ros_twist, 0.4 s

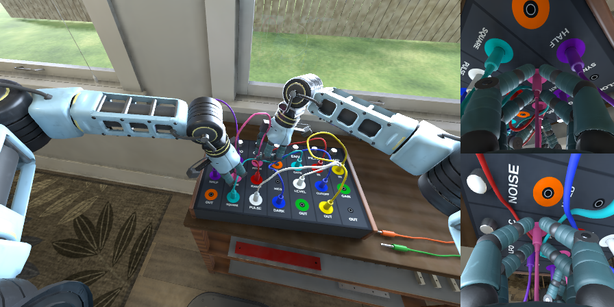R 526 -22 99, -7 26 -96, -97 -26 0, 4, tips 19 -11 131, 19 10 131, -19 12 130, -19 -12 131. L 440 67 99, 19 -19 -96, 70 71 0, 3, tips 18 9 131, 19 -10 131, -19 -12 130, -19 12 130. Base. Camera 131 14 534, 66 12 -75, 18 -98 0

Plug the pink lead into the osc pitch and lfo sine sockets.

right_twist: {linear: {x: 0.000, y: 0.000, z: 0.024}, angular: {x: 0.00, y: 0.00, z: 0.00}}
right_gripper: {position: 0.021}
right_thumb: {thumb_x: 0.000, thumb_y: -0.002, thumb_z: 0.000}
right_index: {index_x: 0.000, index_y: 0.008, index_z: 0.000}
right_middle: {middle_x: 0.000, middle_y: 0.007, middle_z: 0.000}
right_ring: {ring_x: 0.000, ring_y: -0.003, ring_z: 0.000}
left_twist: {linear: {x: -0.001, y: 0.000, z: 0.024}, angular: {x: 0.00, y: 0.00, z: 0.00}}
left_gripper: {position: 0.024}
left_thumb: {thumb_x: 0.001, thumb_y: 0.014, thumb_z: -0.001}
left_index: {index_x: 0.000, index_y: -0.003, index_z: 0.001}
left_middle: {middle_x: 0.000, middle_y: -0.003, middle_z: 0.000}
left_ring: {ring_x: 0.000, ring_y: 0.003, ring_z: 0.000}
cmd_vel: {linear: {x: 0.000, y: 0.000}, angular: {z: 0.000}}
